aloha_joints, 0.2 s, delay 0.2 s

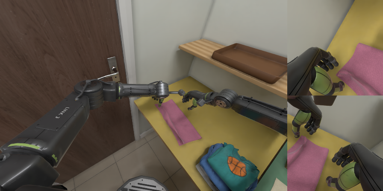R joints 75 55 -90 98 67 -33 27, 554 -192 80, 8 18 -98, 89 44 15, 38, tips 15 20 124, 21 74 125, 4 74 125, -12 74 122, -28 76 109. L joints 79 7 -97 75 45 -71 84, 578 -28 50, -1 0 -100, -100 -9 1, 41, tips 15 -19 125, 21 -74 126, 4 -75 125, -13 -75 121, -27 -77 109. Torso joints 351. Base. Head 8 45. Camera 104 9 582, 70 10 -71, 14 -99 0
[1.383, 0.129, -1.701, 1.305, 0.782, -1.244, 1.463, 0.42, 0.015, -0.019, 0.125, 0.021, -0.074, 0.126, 0.004, -0.075, 0.125, -0.013, -0.075, 0.121, -0.027, -0.077, 0.109, 1.302, 0.964, -1.575, 1.708, 1.164, -0.579, 0.475, 0.40, 0.015, 0.020, 0.124, 0.021, 0.074, 0.125, 0.004, 0.074, 0.125, -0.012, 0.074, 0.122, -0.028, 0.076, 0.109, 0.351, 0.000, 0.000, 0.000, 0.136, 0.789]

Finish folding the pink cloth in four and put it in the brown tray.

[1.367, 0.033, -1.711, 1.203, 0.777, -1.381, 1.668, 0.43, 0.015, -0.019, 0.125, 0.021, -0.075, 0.126, 0.004, -0.075, 0.125, -0.013, -0.076, 0.121, -0.027, -0.077, 0.109, 1.307, 0.904, -1.597, 1.523, 1.608, -0.524, 0.016, 0.40, 0.014, 0.020, 0.124, 0.021, 0.074, 0.125, 0.004, 0.074, 0.125, -0.012, 0.074, 0.122, -0.027, 0.077, 0.109, 0.352, 0.000, 0.000, 0.001, 0.135, 0.791]
